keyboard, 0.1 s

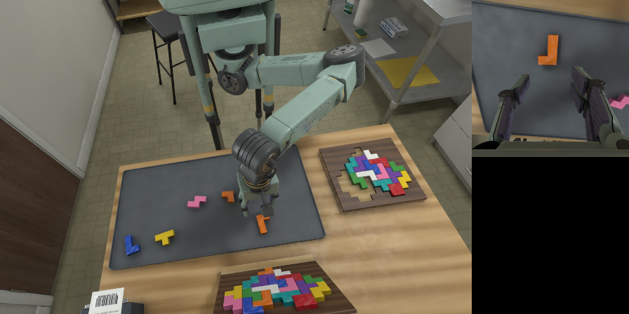R 1 627 263, 0 100 0, -97 0 -24, 64. Base. Camera 704, -8 83 55, 100 10 0

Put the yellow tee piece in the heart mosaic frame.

> a32 s9 q1
